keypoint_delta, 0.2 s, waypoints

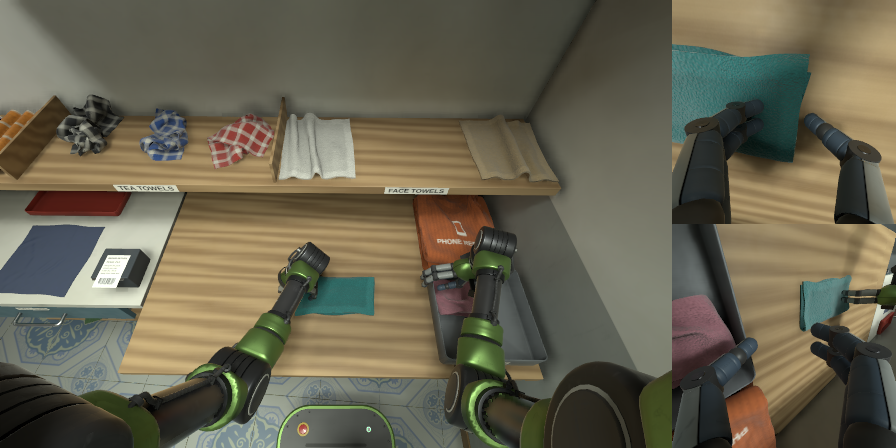R 286 835 380, -63 78 0, -78 -63 1, 59, tips 0 -39 146, 12 37 146, -12 37 146. L -114 946 393, 9 100 0, -100 9 0, 45, tips 0 31 145, 12 -30 147, -12 -30 146. Base. Head 0 54. Camera 968, 0 82 58, 100 0 0

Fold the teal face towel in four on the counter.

R500500500504503500497498500t500500500i500500500 L499501499496501500505500500t500500500i500500500m500500500 B500500500 E500500
